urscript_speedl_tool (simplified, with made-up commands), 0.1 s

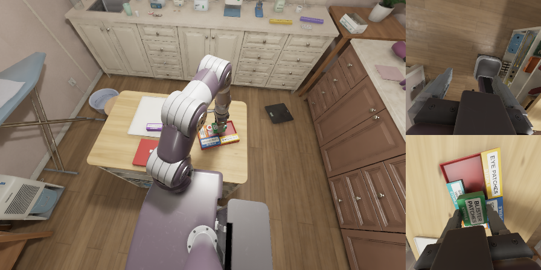R 93 780 484, 0 100 1, 19 1 -98, 58. L -492 641 -308, 0 100 0, 12 0 99, 94. Base. Head -83 62. Camera 885, 0 88 47, 100 0 0

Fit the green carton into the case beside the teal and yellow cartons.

right: speedl(in_tool([0.115, 0.036, 0.057, -0.03, 0.03, -0.17]), a=5)
right: rq_move(106)
left: speedl(in_tool([0.000, 0.000, 0.000, 0.00, 0.00, 0.00]), a=5)
left: rq_move(0)
set_base([0.000, 0.000, 0.00])
set_head([0.00, 0.00])
